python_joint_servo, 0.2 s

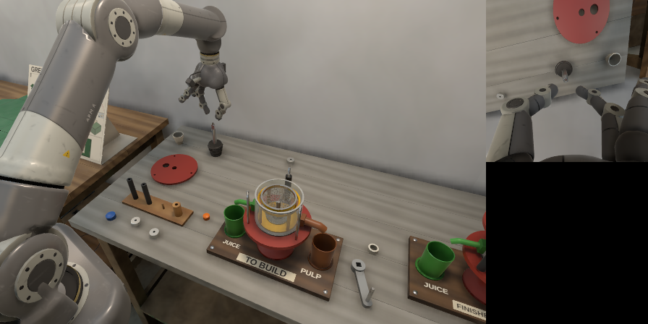R joints -24 48 -8 60 -14 85 -98, 719 259 183, 0 7 -100, 1 100 7, 33, tips 0 -29 176, 30 123 158, 0 27 178, -30 123 158. Torso joints 704. Base. Camera 98 -404 658, 60 51 -61, 63 -77 -3
arm.servo_j([-0.418, 0.839, -0.136, 1.041, -0.252, 1.479, -1.717])
arm.gripper.move(0.033)
arm.move_thumb(0.000, -0.029, 0.176)
arm.move_index(0.030, 0.123, 0.158)
arm.move_middle(0.000, 0.027, 0.178)
arm.move_ring(-0.030, 0.123, 0.158)
torso.move(0.704)
base.move(0.000, 0.000, 0.000)

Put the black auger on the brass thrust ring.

arm.servo_j([-0.416, 0.841, -0.135, 1.047, -0.247, 1.468, -1.715])
arm.move_index(0.030, 0.125, 0.157)
arm.move_ring(-0.030, 0.126, 0.156)
